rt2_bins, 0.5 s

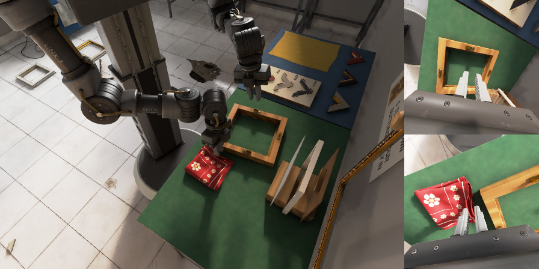R 371 25 41, 16 -5 -99, -25 96 -9, 14. L 336 227 151, 21 11 -97, 87 44 24, 16. Base. Camera 693 -264 741, -48 33 -81, 62 78 -5

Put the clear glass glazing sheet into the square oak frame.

0 137 94 182 151 113 87 195 128 128 128 128 128 128 216 128 128 128
